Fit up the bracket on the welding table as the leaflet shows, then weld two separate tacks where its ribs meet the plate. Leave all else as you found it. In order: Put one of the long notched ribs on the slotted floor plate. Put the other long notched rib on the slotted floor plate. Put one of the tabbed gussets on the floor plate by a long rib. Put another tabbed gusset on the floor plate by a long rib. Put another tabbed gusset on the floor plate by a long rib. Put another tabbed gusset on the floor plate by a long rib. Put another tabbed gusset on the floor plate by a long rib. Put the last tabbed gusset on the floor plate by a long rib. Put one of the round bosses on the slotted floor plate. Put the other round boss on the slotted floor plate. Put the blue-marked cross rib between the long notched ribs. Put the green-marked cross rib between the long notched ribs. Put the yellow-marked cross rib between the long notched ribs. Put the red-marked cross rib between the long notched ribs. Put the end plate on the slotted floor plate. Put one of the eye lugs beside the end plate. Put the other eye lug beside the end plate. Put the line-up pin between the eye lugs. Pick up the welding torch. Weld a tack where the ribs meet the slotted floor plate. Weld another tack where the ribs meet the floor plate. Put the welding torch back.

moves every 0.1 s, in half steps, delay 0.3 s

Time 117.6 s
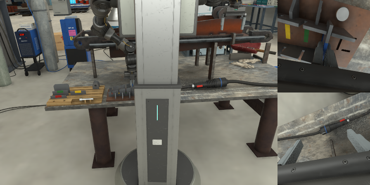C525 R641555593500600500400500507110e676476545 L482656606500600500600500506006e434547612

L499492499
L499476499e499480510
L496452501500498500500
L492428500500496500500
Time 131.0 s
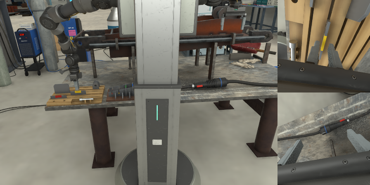C525 R641555593500600500400500507110e676476545 L383650598500600500493500600022e373526570

L500536500
L500532500
L500522500500500500478
L500512500
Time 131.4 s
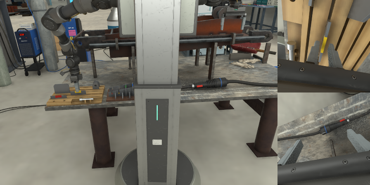C525 R641555593500600500400500507110e676476545 L384653598500600500494500600022e375528572

L500506500
hold
hold
hold
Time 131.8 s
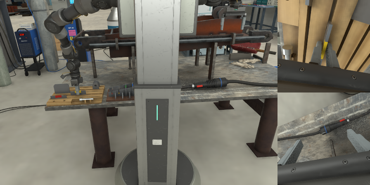C525 R641554593500600500400500507110e676476545 L384659598500600500494500600006e377533574

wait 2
L500486500
L500468500
L501434501
L508410500500504500500
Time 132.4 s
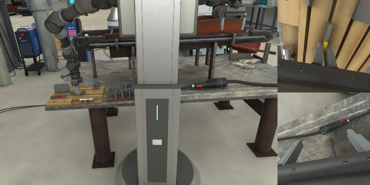C525 R641555593500600500400500507110e676476545 L384659598500600500494500600006e377533573

L525406503500516500500
L545424503500528500500
L568454506500542500500
L583480510500550500500e513496533
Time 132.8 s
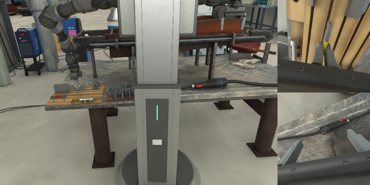C525 R641554593500600500400500507110e676476545 L385645599500600500496500600006e372524570

L592494510499556499500
L593496508499556499500
L595498507500558500500
L593498508500558500500
